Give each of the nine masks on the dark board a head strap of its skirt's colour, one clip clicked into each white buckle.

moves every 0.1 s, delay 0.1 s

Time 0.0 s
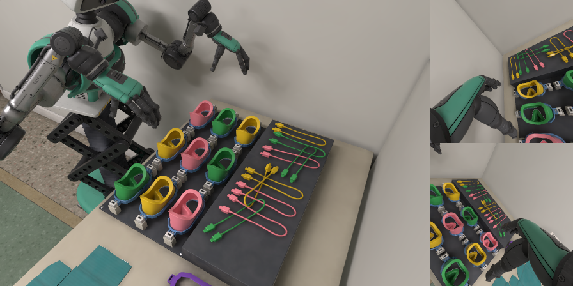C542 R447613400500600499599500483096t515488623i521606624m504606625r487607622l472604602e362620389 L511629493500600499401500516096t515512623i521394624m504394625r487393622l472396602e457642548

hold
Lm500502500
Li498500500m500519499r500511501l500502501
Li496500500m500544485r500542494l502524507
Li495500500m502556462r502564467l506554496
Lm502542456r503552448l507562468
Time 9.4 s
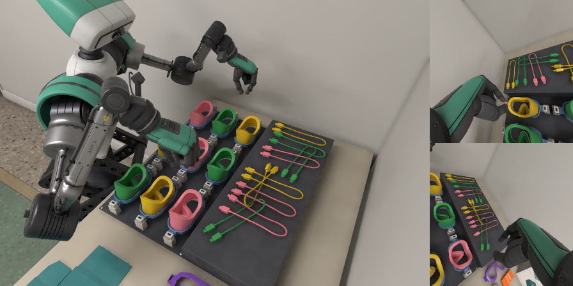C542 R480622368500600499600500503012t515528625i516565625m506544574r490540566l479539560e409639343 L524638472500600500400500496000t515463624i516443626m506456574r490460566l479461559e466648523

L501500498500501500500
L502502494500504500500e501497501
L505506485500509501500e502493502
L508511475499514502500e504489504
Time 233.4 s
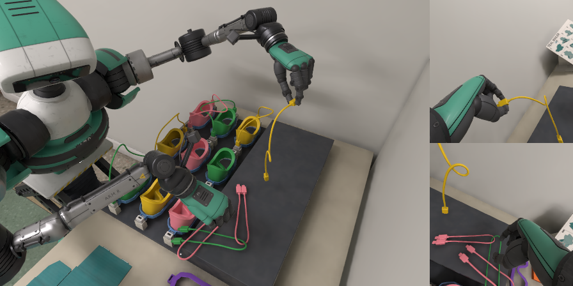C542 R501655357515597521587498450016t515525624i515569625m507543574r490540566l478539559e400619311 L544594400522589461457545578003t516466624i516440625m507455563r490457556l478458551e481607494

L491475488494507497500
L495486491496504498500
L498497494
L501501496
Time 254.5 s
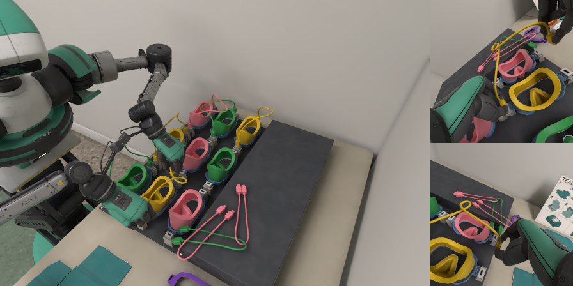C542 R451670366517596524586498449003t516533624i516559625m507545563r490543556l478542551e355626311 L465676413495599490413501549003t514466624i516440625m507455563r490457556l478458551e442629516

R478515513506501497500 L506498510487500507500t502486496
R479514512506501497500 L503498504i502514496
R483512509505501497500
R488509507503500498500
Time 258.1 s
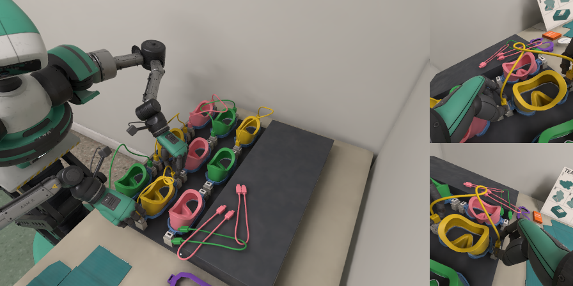C542 R442682374521595522586493449002t518534624i522559625m507545563r490543556l478542551e355633311 L465680413496597475411507544002t514465624i518441625m507455563r489457556l478458551e438631522

L501508501501499501500
hold
Rt502522491
hold
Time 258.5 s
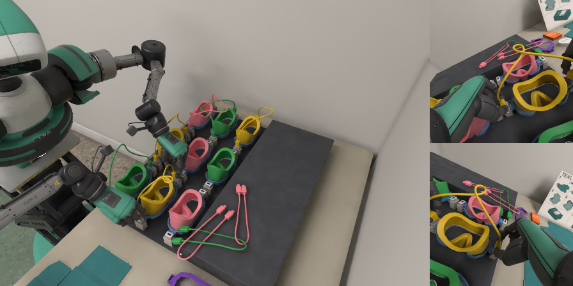C542 R442682374521596519586491449002t518534624i521558625m507545563r490543556l478542551e356633311 L465680413496597475410508544003t515465625i516441625m507455563r489457556l478458551e438631522

R501508498500501503500t502526489i500473487
R501508498501503504500t502527489i500472486 L501507502
R500509497502504505500
R499509497502505506500i504473487
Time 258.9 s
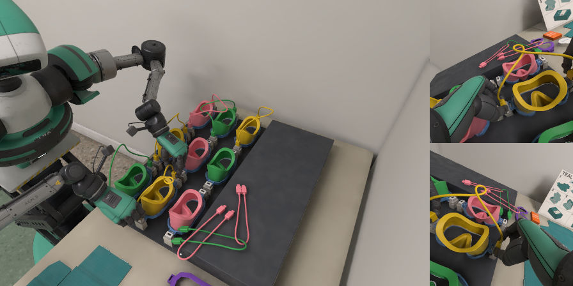C542 R443682374519596519585494447002t518534624i516559625m507545563r490543556l478542551e357633312 L465680413496597475410508544003t515465625i516441625m507455563r489457556l478458551e438631522

R499510497502505506500 L501507501
R500510497502505506500t502527488
R500510497502504505500
Rt501527488
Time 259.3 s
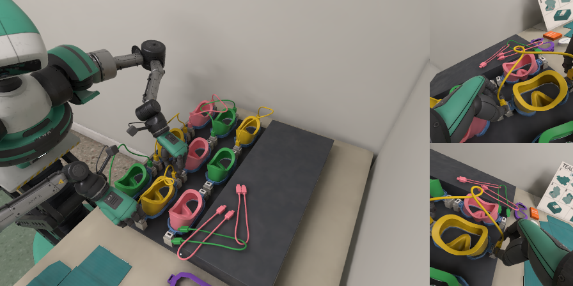C542 R443682373515596522582500442002t518534624i518559625m507545563r490543556l478542551e358633312 L465680413496597475410508544003t515465625i516441625m507455563r489457556l478458551e438631522

hold
hold
R498506498500498502500t502532484i505467482 L502507501t505465483i507532484
R498503498500496502500t502534483i505466481 L503508501t505463481i507534482
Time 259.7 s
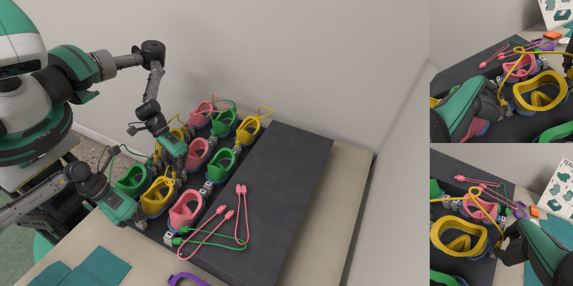C542 R443682373515596522581501442002t518535623i518559625m507545563r490543556l478542551e358633312 L465680413496597475410508544003t515465625i516441625m507455563r489457556l478458551e438631522

R498503498499496501500 L503511501
R498503499 L501515501t505463481i507534481e501500499
L501519502i507535481
R499504499 L501521502
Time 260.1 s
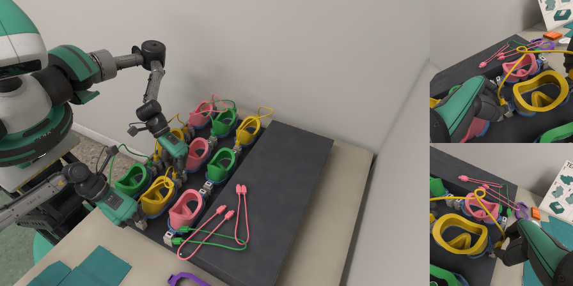C542 R442682373514596522584501445002t517535623i517559625m507545563r490543556l478542551e357632312 L465681413496597474411508544002t516464624i516441625m507455563r489457556l478458551e438630522

R499510499 L501520502
R498515499 L500510501
R498519498e500504500 L501505500
R498522498 L501500500501500501500
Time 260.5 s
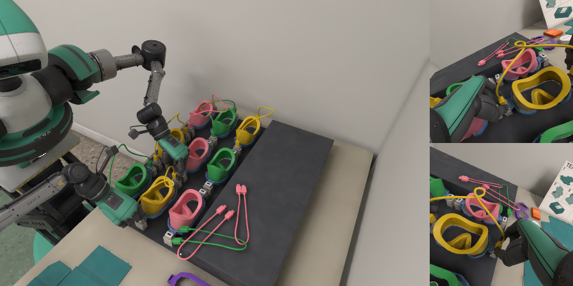C542 R442682373515596522584500446002t517535623i517559625m507545563r490543556l478542551e357633312 L465684414496597475410508544002t516464624i516440625m507455563r489457556l478458551e438631521

L502499500
L501499500
R499506500
R499500500
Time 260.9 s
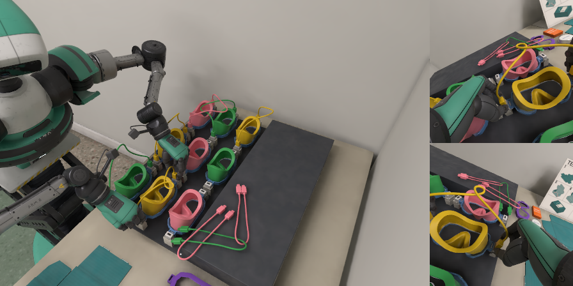C542 R442685373514596522584500445002t516535623i517558625m507545563r490543556l478542551e357633311 L465683414495597475410507544002t516464624i516440625m507455563r489457556l478458551e438631521

R499500500
R499500500
R499501500500500501500
R499501500
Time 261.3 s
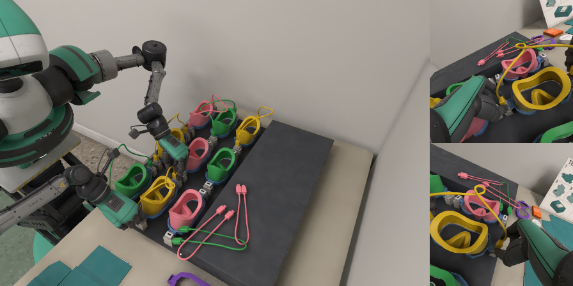C542 R442684373513597522584501445002t516535623i517559625m507545563r490543556l478542551e357633312 L465683414495597476410506544002t516464624i516440625m507455563r489457556l478458551e438631521

hold
Lt501480493i503519493
Lt500499500i500500501
L501500500t500501500i500499500
Lt500501500i500499500
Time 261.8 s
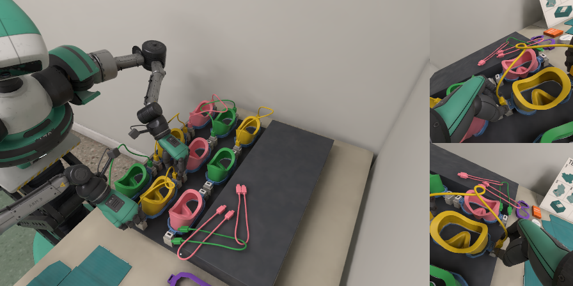C542 R442684373513597522584502445002t516535623i517559625m507545563r490543556l478542551e357633312 L466683414495597476410507544005t516467625i516439626m507455563r489457556l478458551e438631521

Lt500501499i500498499
Lt500501499i500497499
Lt500505499i500495499m500502503r500501502l501502502
Lt499505500i499497500m500500504r501503504l500501503
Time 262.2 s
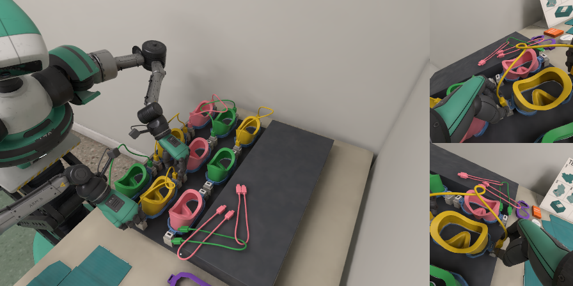C542 R442684373512597522584502445002t516535623i517559625m507545563r490543556l478542551e357633312 L466683414495597476410507544009t516469624i516436625m507455564r490457557l478458552e438631521

Lt499503500i499499500m499501507r500502506l501502505
Lt499500500m499499505r500501504l500501503
Ll500500502
Li500501500m500500502r500500502l500500502
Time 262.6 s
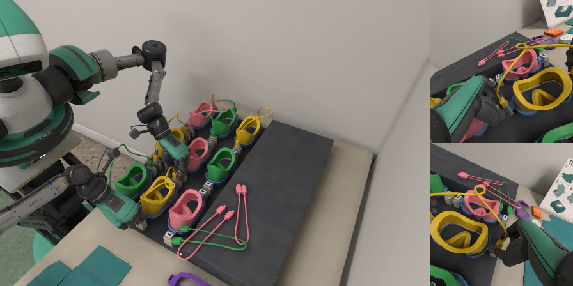C542 R442684373512597522584502445002t516535623i517559625m507545563r490543556l478542551e357633312 L466683414495597476410507544012t515472624i515434625m506455570r490460562l478460557e438631521

Lm500500502r500500502
L500498500500501501500m500500502r500500502
L500497500500502502500m500500502r500500502l501500502
L500494499500504503500m500500502r500500502
L500494499499504504500
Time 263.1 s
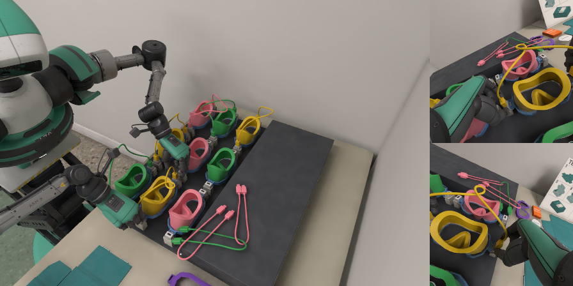C542 R442684373512597522584502445002t516535623i517559625m507545563r490543556l478542551e357633312 L466682413492597476412504546011t515472624i515435625m506456573r490460565l479460559e438630522

L501494499499504504500m500500501l500501501
L500496500500503503500m500501501
L500497499
hold
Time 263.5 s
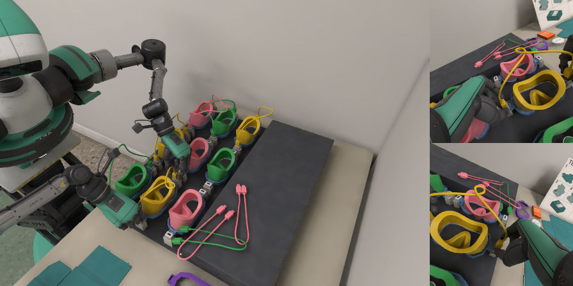C542 R442684373512597522584502445002t516535623i517559625m507545563r490543556l478542551e357633312 L465680413487596476413501550011t515472624i515435625m506457574r490460566l478461560e438629522

hold
hold
Lt500496500i500504500
hold
Lt500496500i500504500
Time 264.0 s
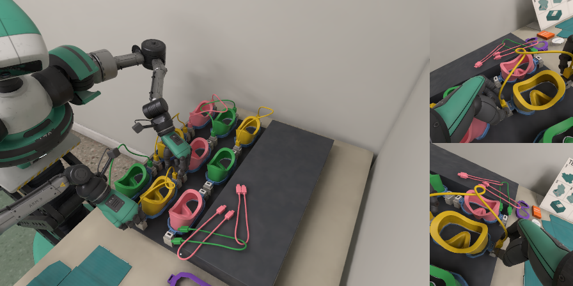C542 R442684373513597522584502445002t516535623i517559625m507545563r490543556l478542551e357633312 L466680413487596476413501550007t515469624i515437625m506457574r490460566l478461560e438630522

Lt500496500i500504500
Lt500501500i501504500
Lt500499500i500501500
Lt501495498i501505498m500500499r500500499l501499499
Lt501488497i501509497m500500497r500500497l501500497
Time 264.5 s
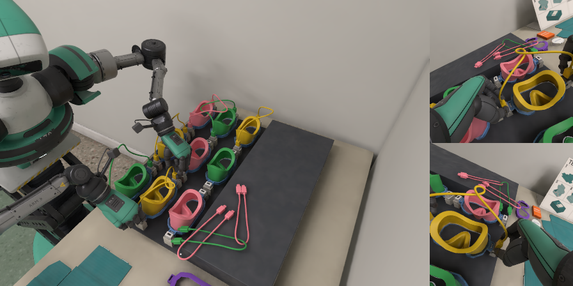C542 R442684373513597522584502445002t516535623i517559625m507545563r490543556l478542551e357633312 L466680413487596476413501550004t515468624i516440625m506457574r490460565l479461559e438630522

Lt501487496i502511496
Li502511496m500500497r500500497l501500497
Li502512496m500500497r500500497l501499497
Lm500500497
Lm500500497r500500497l500500498
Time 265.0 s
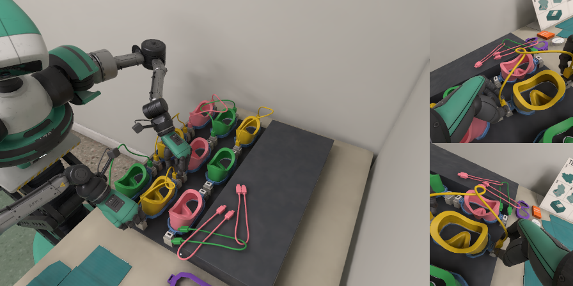C542 R442684373512597522584502445002t516535623i517559625m507545563r490543556l478542551e357633312 L466680413487596476413501550003t515467624i516441625m506457570r490460561l479460555e438630522

Lm500500497r500499497l500500498
hold
Lm500500497r500499497l500499498
hold
hold
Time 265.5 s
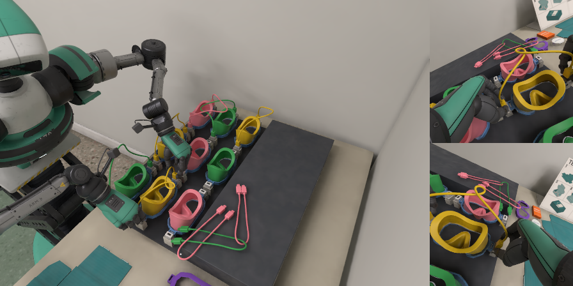C542 R442684373513597522584502445002t516535623i517559625m507545563r490543556l478542551e357633312 L466680413487596476413501550003t515467624i516441625m507456565r490459557l479460552e438630522

R499501500t502518494i503481493 Lm500499498r500499499l500499499
R499500500t500499500i500499500
Ri500501500
R499500500t500499500i499501500
R499499500t500499499i500501499
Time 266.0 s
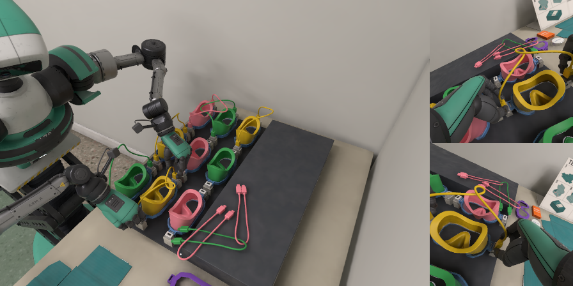C542 R442684373512597522584502445005t516533624i517561626m507545563r490543556l478542551e357633312 L466680413487596476413501550004t515467624i516441625m507455563r490458556l478459551e438630522

R500498500500499499500t500498500i500502500
R501495500500497498500t499497500i499502499
R502493500499496498500t500498500
R502493500499496498500t500498500i499501500m500499504r500500503l501498502
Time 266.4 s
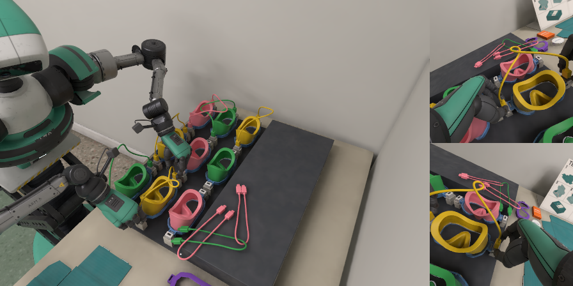C542 R442683373513597523585501447008t516530623i516563625m507545563r490543556l478542551e356632311 L466680413487596476413501550004t515467624i516441625m507455563r490458556l478459551e438630522

R502494501499497498500t500499501m500498507r500499504l500499503
Rm500499509r500498507l501498505
Rl500499503
Rm499501504r500501504l500500502
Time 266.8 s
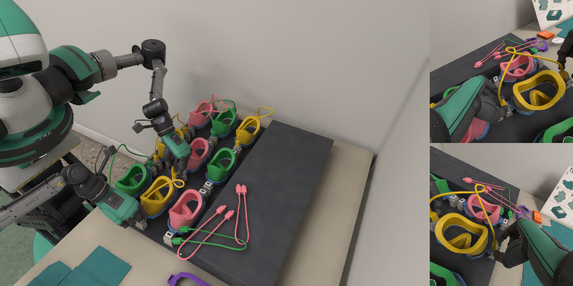C542 R443681373514597522587499450009t515529624i516564625m507543570r490541561l478540555e356632311 L466680413487596476413501550004t515467624i516441625m507455563r490458556l478459551e438630522

Ri499500500r500500502l500500502
Rm500500502r500500502
Rm500500502r500499502
Rl500500502
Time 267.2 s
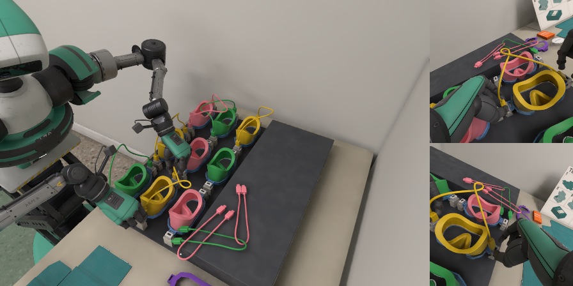C542 R443681373514597522587499450010t515529624i515564625m506543573r490541565l478540557e356632311 L466680413487596476413501550004t515467624i516441625m507455563r490458556l478459551e438630522

hold
hold
R501499502500505500500t500499500i500501500l501499501
R502499504500511500500
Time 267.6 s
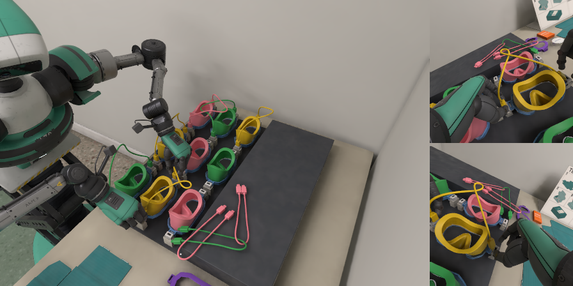C542 R443681373515597521586499448010t515529624i515565625m506543574r490541566l478540559e357632311 L466680413487596476413501550004t515467624i516441625m507455563r490458556l478459551e438630522

R503500507499517500500
R504501507499519501500e526501514
R504501508499514501500
R504501507500507500500
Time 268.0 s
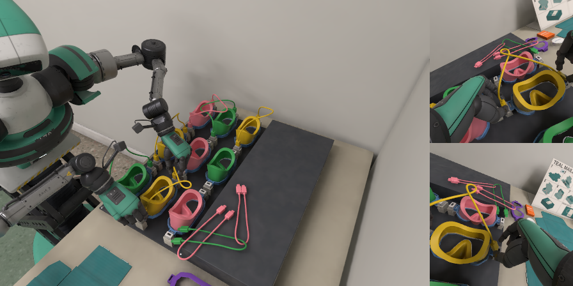C542 R445681375519597517572498431011t515528625i515565625m506543574r490541566l479539560e365632316 L466680413487596476413501550004t515467624i516441625m507455563r490458556l478459551e438629522

R503501506500502500500
R502501504
hold
hold
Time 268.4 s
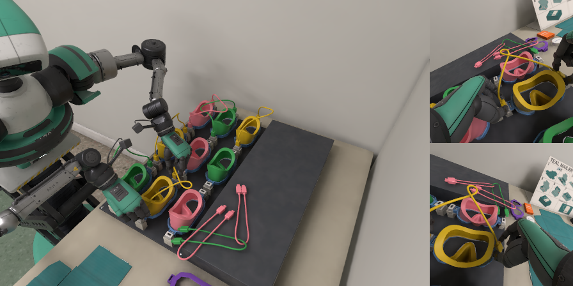C542 R446682377519597517571498429011t515528625i515565625m506544574r490541566l479539560e368633318 L466680413487596476413501550004t515467624i516441625m507455563r490458556l478459551e438629522

R500500500
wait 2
Rt500506500i501495500 Lt502488496r499499499
hold
Ri500495500
Rt500501500i500497500
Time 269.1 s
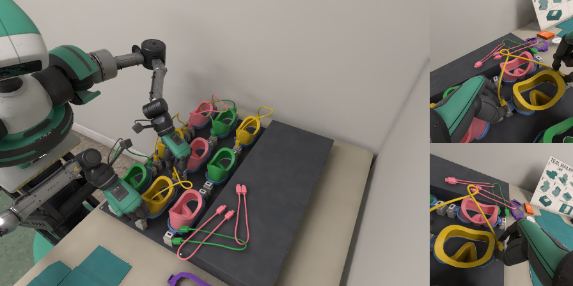C542 R446682377519597517571498429005t515532625i516562626m506543574r490541566l479539560e368633318 L466680413487596476413501550003t515466624i516440625m507455563r490457556l478459551e438629522

Rt500505498i500495498m500500499l500500499
Rt500510497i501490497m500500497r500500497l500500498
Rt501514495i502487495l501500497
Ri502488496m500500497
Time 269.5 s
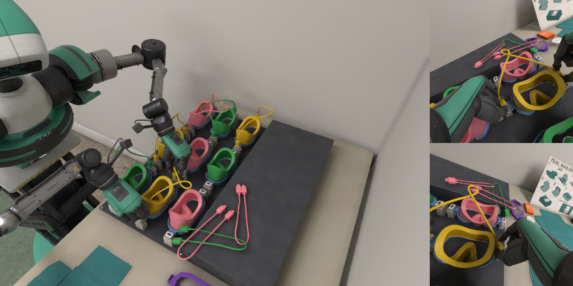C542 R446682377519597517571498429003t514533624i516560625m506544572r490541564l479539558e368633318 L466680413487596476413501550003t515466624i516440625m507455563r490457556l478459551e438629522

Rt502513496m500500497r500500497l501501497
Rm500500497
R499499500m500500497r500500497l500500498
R499498499m500500497r500500497l500500498
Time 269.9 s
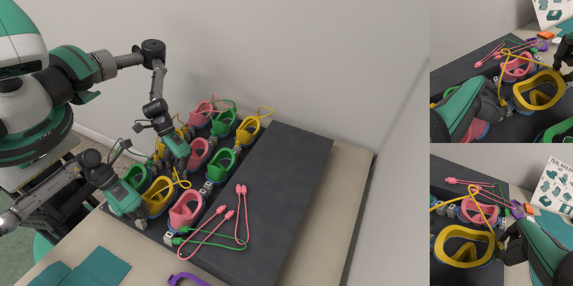C542 R446682377519597517571498429003t514534624i516560625m506544569r490540561l479540555e368633317 L466680413487596476413501550003t515466624i516440625m507455563r490457556l478459551e438629522

R499496498499500500500
R498493497499499501500m500500497r500501497l500501498
R498489498496496503500
R499486499492492507500m500500497r499501498l500501498
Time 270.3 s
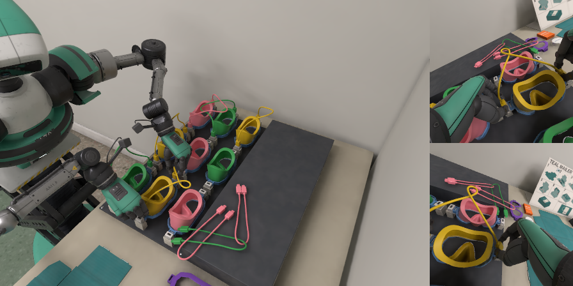C542 R445679376517597515572498431003t514534624i516560625m506544566r491541558l479540553e367632317 L466680413487596476413501550003t515466624i516440625m507455563r490457556l478459551e438629522

R501483503488488510500
R502482506485485512500
R502484508485485511500t503513496m500501498r500501499l500501499e519478514
R503488509489489508500
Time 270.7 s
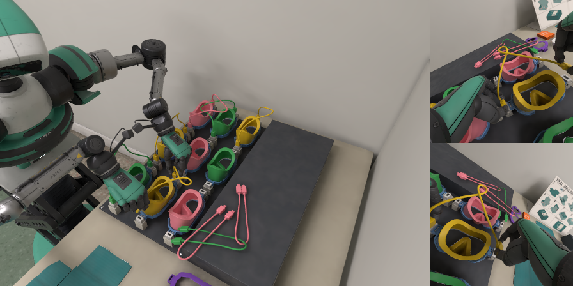C542 R445673377501600498584498445003t515534624i516560625m507544563r490542556l478541551e374624321 L466680413487596476413501550003t515466624i516440625m507455563r490457556l478459551e438629522

R503493507493493505500
R502497505497497502500
R501499503
hold
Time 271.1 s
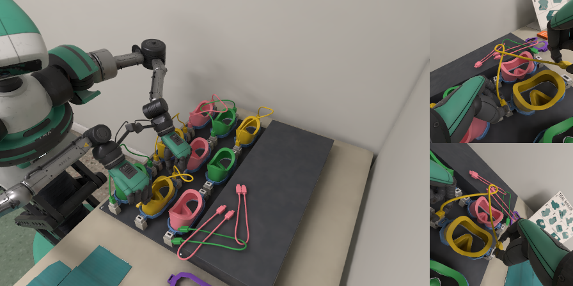C542 R446671379497600492587498451004t515534624i516560625m507545562r490542556l478542551e377622324 L466680413487596476413501550003t515466624i516440625m507455563r490457556l478459551e438629522

hold
hold
R500503500t501510497i501491497r500501500
R500507501t501508498i501492498
R500510501t501507498i501494498m500500501
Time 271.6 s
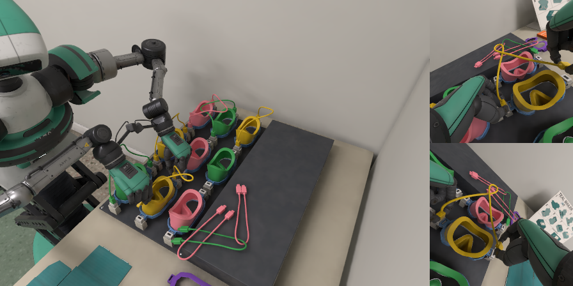C542 R446672379497600492587498450004t515533624i516560625m507545562r490543556l478542551e377622324 L466680413487596476413501550003t515466624i516440625m507455563r490457556l478459551e438629522

R500511501t502506499l500500501
R500511500i501495499m500500502r500500501
R499510500t501505499m500499502r500499502l501499502
R500509501m500499503
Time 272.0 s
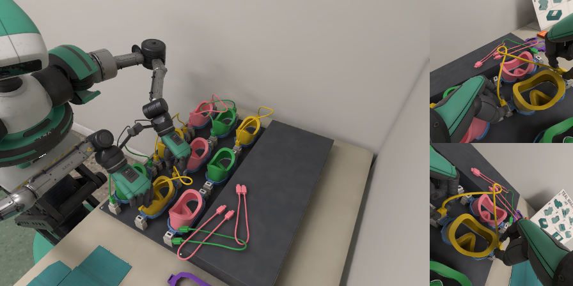C542 R446677379497600492587498450004t516534624i516561626m507545564r490543557l478542552e377625324 L466680413487596476413501550003t515466624i516440625m507455563r490457556l478459551e438629522

R501509503t500504499r500499502l501499502
R502507504i500495498m500500502
R502505504r500500501
Rt501504499m500500501r500500501l500500501
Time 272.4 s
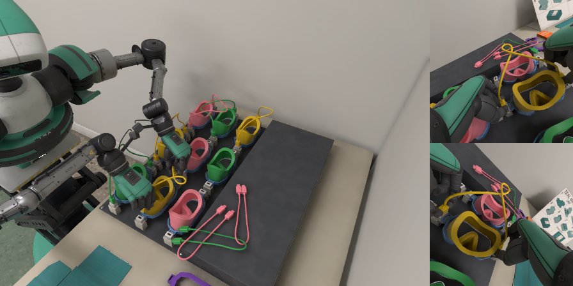C542 R447680380497600492587498450004t514533624i515561625m507544566r490542559l479541554e378626325 L466680413487596476413501550003t515466624i516440625m507455563r490457556l478459551e438629522

hold
Rm500500501
Rt503504499i501496499
hold
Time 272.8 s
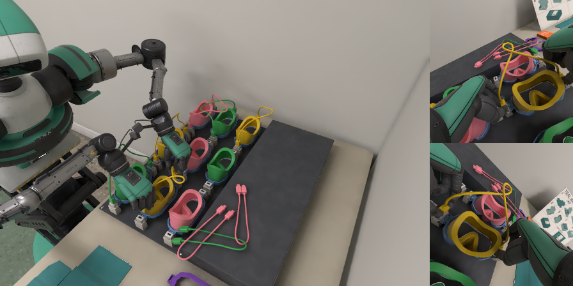C542 R447680380497600492587498450004t514533624i516561625m507544567r490542560l478541554e378626325 L466680413487596476413501550003t515466624i516440625m507455563r490457556l478459551e438629522

Rt503508498i501492498
Rt503512496i502488496m500500499r499500499l500500499
R499499500t503513496m500500497r499501498l500501498
R498498497i502488496r500501497
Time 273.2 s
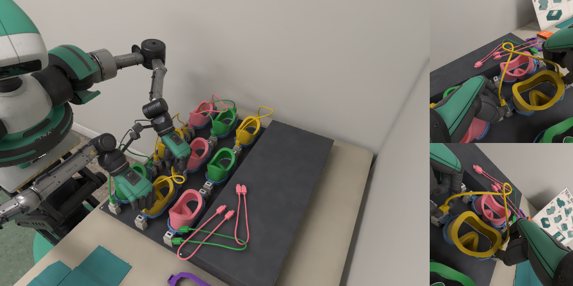C542 R447680380497600492587498450003t515534624i516560625m507544566r490542559l478541553e378626325 L466680413487596476413501550003t515466624i516440625m507455563r490457556l478459551e438629522

R496496493501500498500m500500497l500501498
R493494489504499495500t502510497i502490497m500501498r500501498
R491494485508496491500e469500475
R489495483513494486500t501511497e453505468
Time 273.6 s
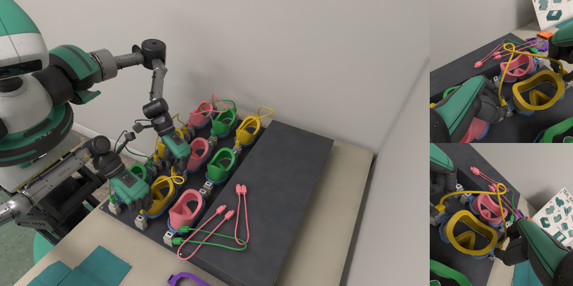C542 R445678377504600497588495452004t516534624i516560625m507545563r490543556l478542551e371626320 L466680413487596476413501550003t515466624i516440625m507455563r490457556l478459551e438629522

R489496483515493485500i501489496e447508470
R491496487513495487500t501512496i501488496
R495498492508497492500
R498499498 L500500501
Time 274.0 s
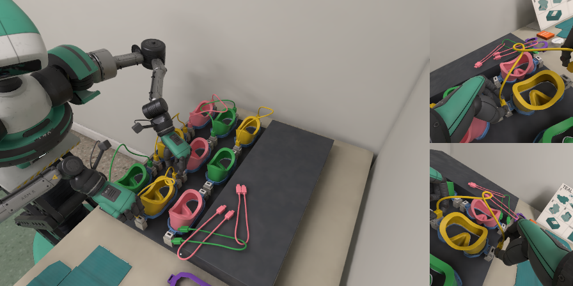C542 R442677372520597515590488458003t516534624i516560625m507545563r490543556l478542551e354629310 L465680413487596476413501550003t515466624i516440625m507455563r490457556l478459551e438629522

hold
hold
hold
R501501501502501501500
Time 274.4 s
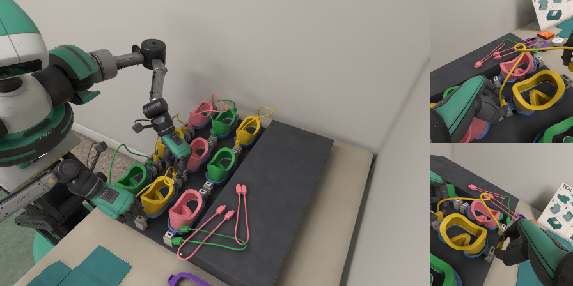C542 R442677372520597515590488458003t516534624i516560625m507545563r490543556l478542551e353629310 L466680413487596476413501550003t515466624i516440625m507455563r490457556l478459551e438629522

R502503502504502501500
R504505504505502502500
R504506505505502502500
R503506504
